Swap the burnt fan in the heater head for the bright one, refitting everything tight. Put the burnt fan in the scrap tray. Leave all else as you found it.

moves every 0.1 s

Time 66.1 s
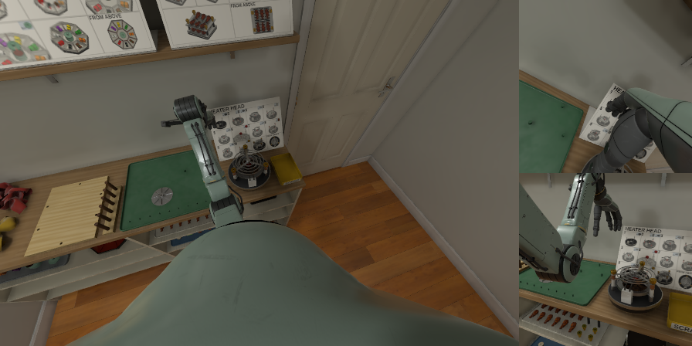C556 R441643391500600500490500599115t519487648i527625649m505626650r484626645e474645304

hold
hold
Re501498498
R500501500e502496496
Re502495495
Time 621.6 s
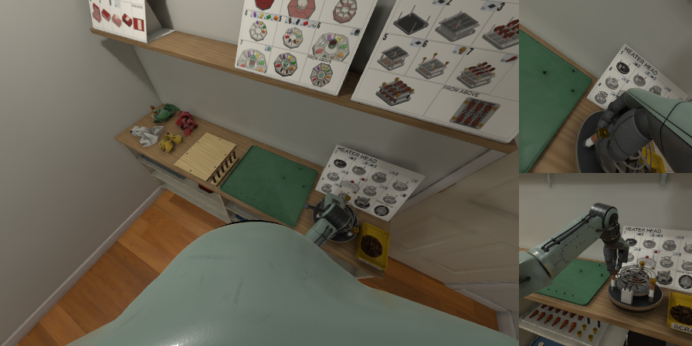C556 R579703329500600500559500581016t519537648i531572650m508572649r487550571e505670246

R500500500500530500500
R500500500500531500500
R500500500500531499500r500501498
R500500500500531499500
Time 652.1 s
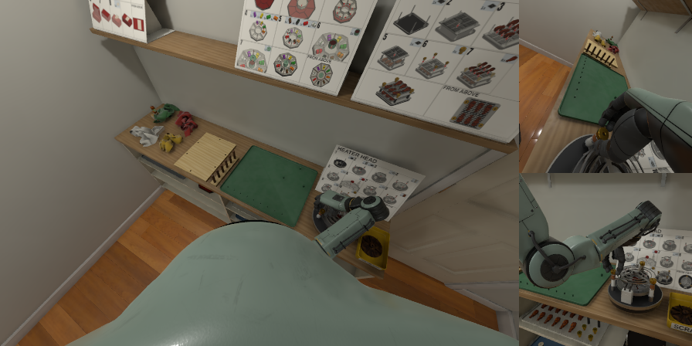C556 R579704328500600500437500577025t519534648i531578650m508578650r487548579e532663262

Rt500504500i500495500m500495500
R500500500500501500500t500499500i500495500m500495500
Ri500495500m500495500
Rt500501500i500499500m500499500
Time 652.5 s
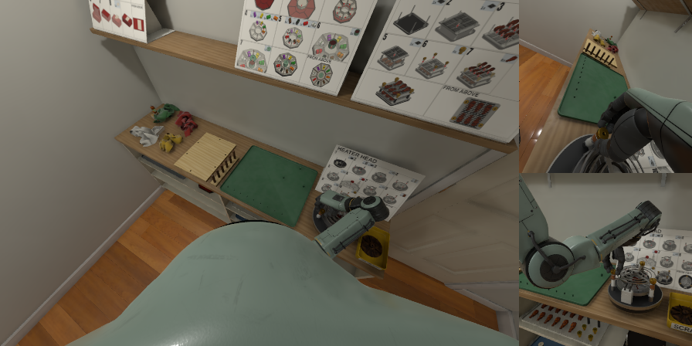C556 R579704329500600500437500578021t519534649i531573651m508573650r487548579e531663262

R500500499500501500500t501508499i499497499m500498499r500500499
R500500499500508500500t501514497i499494498m500496498r500500497
R500500500500517500500t502516496i499492497m499493497r500500496
R500500500500527500500
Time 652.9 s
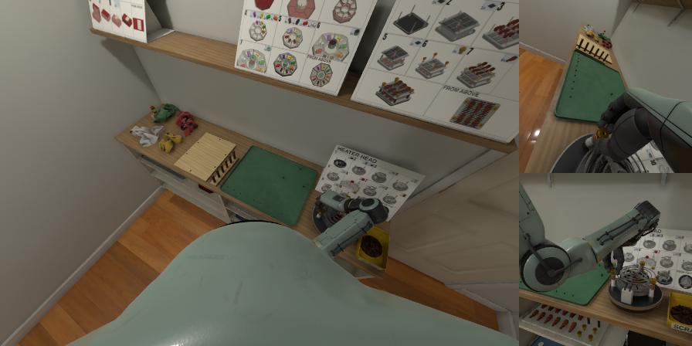C556 R579704328500600500448500585017t519536649i531572650m508573650r487548577e528664260

R500500500500535500500t502515496i499491497m499492497r500500497
R499500500500539500500t502515496r500500497
R499500500500539499500r500500497
R500500500500538499500r500501497
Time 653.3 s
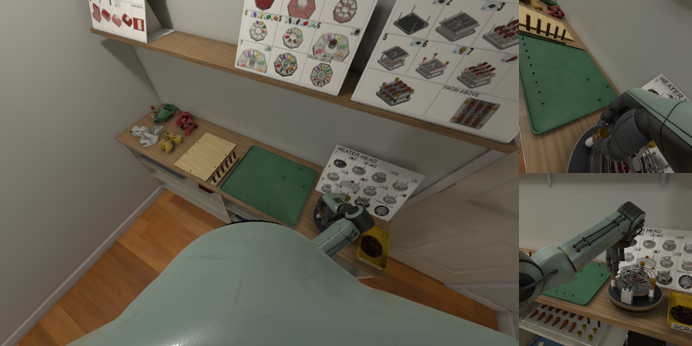C556 R579704329499600500502500600017t519536649i531572650m508572649r487548573e515668252

R500500499501536499500r500501497
R499500500501534499500
R499500500500532499500r500501497
R500500500500530500500
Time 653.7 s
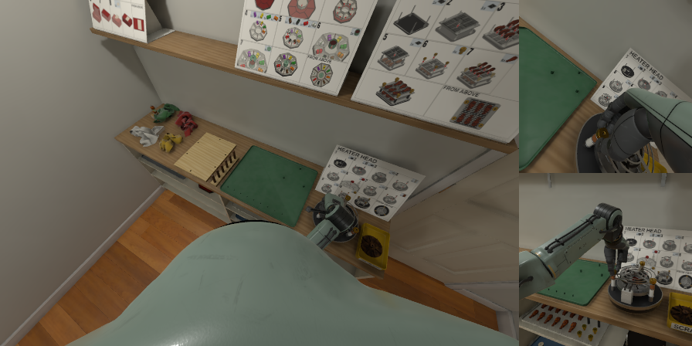C556 R579704328500600500551500586017t518536649i532572650m508572650r487549570e505669246

R500501500500530500500
R499501500499530499500t503516496r500502499
R499500500499530499500
R500501500500531500500
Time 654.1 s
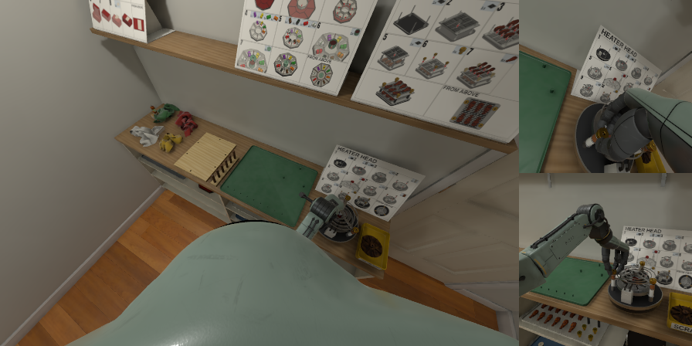C556 R579704328500600500584500554017t518537649i532572650m508572650r487551567e503670245

R500501500500532500500
R500501500500533500500
R500501500499535500500
R500501500499537500500
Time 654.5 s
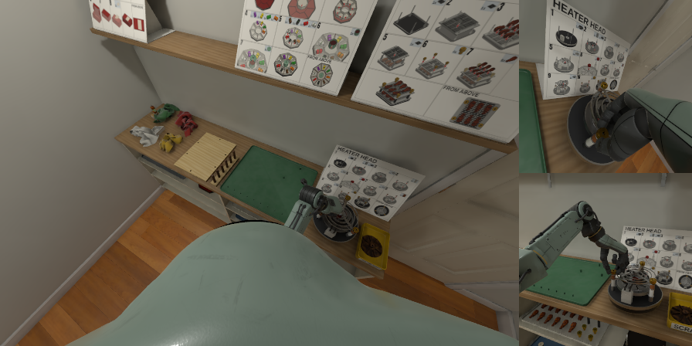C556 R579704328500600501600500506016t518537649i532572650m508572650r487552567e506669251

R500501501499538501500
R500500501500535501500
R500500500499530500500
R500500500499520500500
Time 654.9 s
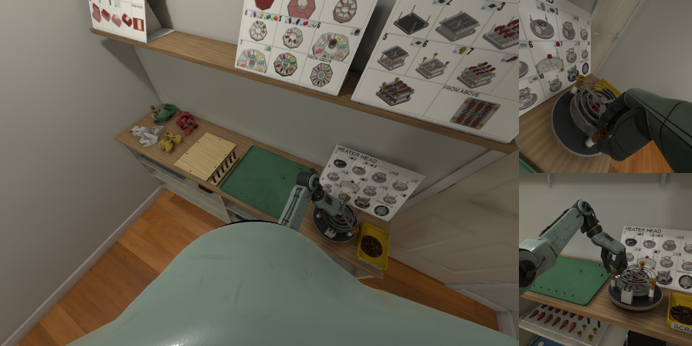C556 R579704328501600500590499456015t517538648i532571650m507572650r487552567e511667263

R500500500499509501500t506515496i497493498
hold
hold
Rt504511497i499494498m500495498
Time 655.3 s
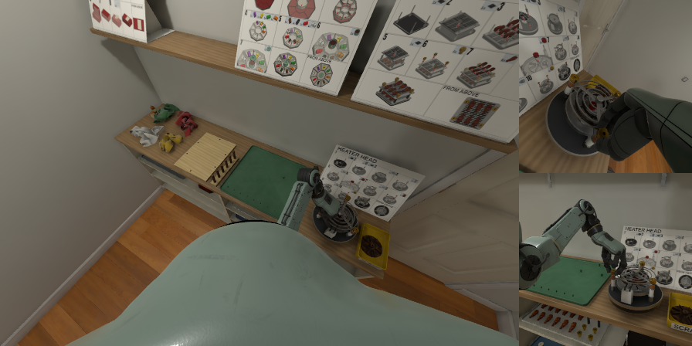C556 R579704329500600500586500449015t518537649i531571650m507572650r487552567e513666266

Rt501504499i500498499m500498499
Rt499500500i501500500m500501500
R500499499t499499500i500501500
R500493500m500501500
R501484500t500499500i499501500m500501500
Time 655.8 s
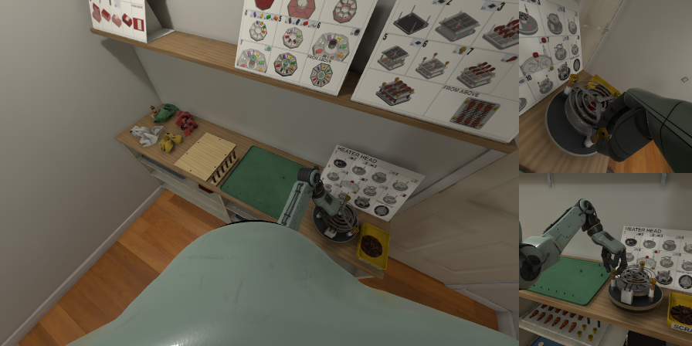C556 R579703328500600499586500449019t517535649i532573650m507573650r487552567e513666266

R503474498500498500500t500498500i499503500m500503500
R508467495500495500500t501494500i500508500m500507500r500498504
R519467490500489500500t502492500i500511500m500510500r500497507
R529471485500483500500t502490500i500512500m501511500r500497508
